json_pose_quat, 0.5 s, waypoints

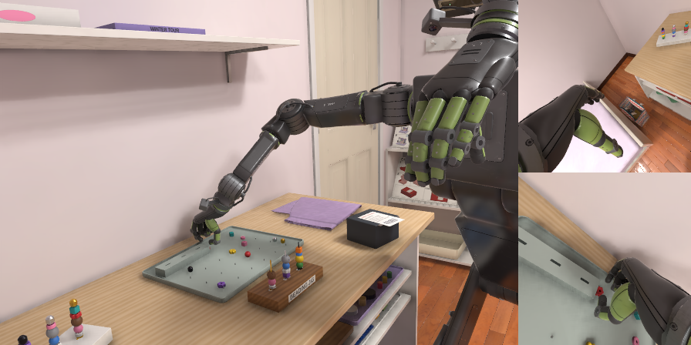R 472 -601 26, 1 -3 -100, 38 -92 3, 15, tips 17 26 106, 17 68 107, 6 43 75, -10 40 66, -21 39 59. L 509 227 403, 0 0 -100, -100 0 0, 96, tips 15 12 123, 21 -106 124, 4 -106 125, -13 -107 122, -28 -104 102. Base. Camera 934 502 511, -51 -83 -22, -84 53 -7
{"right": {"position": [0.472, -0.601, 0.026], "rotation": [0.017, 0.981, 0.195, 0.001], "gripper": 0.015, "thumb": [0.017, 0.026, 0.106], "index": [0.017, 0.068, 0.107], "middle": [0.006, 0.043, 0.075], "ring": [-0.010, 0.040, 0.066], "little": [-0.021, 0.039, 0.059]}, "left": {"position": [0.509, 0.227, 0.403], "rotation": [0.000, 0.707, -0.707, -0.001], "gripper": 0.096, "thumb": [0.015, 0.012, 0.123], "index": [0.021, -0.106, 0.124], "middle": [0.004, -0.106, 0.125], "ring": [-0.013, -0.107, 0.122], "little": [-0.028, -0.104, 0.102]}, "base": [0.000, 0.000, 0.000]}

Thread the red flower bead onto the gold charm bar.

{"right": {"position": [0.472, -0.603, 0.003], "rotation": [0.020, 0.978, 0.207, 0.002], "index": [0.016, 0.068, 0.107], "ring": [-0.010, 0.041, 0.066]}, "left": {"rotation": [0.000, 0.707, -0.707, 0.000]}}
